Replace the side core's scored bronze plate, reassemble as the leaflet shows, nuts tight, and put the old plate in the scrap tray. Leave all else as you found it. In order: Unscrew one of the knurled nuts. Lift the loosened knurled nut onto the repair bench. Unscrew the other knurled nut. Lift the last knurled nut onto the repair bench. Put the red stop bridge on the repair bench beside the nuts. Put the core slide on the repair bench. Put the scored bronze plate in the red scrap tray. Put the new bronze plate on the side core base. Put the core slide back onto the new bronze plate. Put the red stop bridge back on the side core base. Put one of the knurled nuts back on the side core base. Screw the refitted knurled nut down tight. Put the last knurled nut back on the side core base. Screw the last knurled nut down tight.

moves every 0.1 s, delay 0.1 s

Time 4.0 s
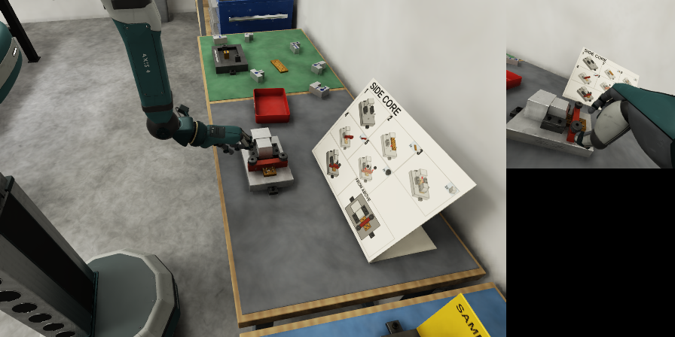C546 R488649410532589532595470488028t515517624i515577625m506544575e435525391

R518515501514514517500
R515517501511512515500
R511519500507509511500
R507517500504505506500
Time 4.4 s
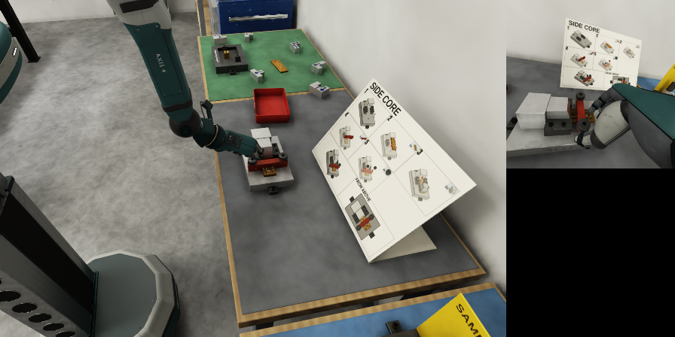C546 R494656411519588543595496468028t515517624i515577625m506544575e436526391

R503514499
R500508499
hold
hold
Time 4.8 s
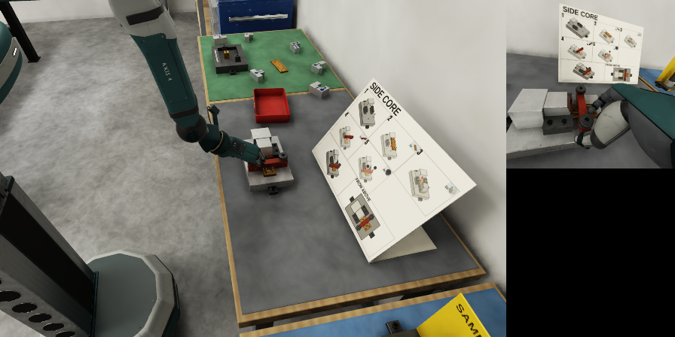C546 R495661412517588545594500465028t515517624i515577625m506544575e436531391

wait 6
Rt500505500i500495500
hold
Rt500505500i500495500
Rt500504500i500495500
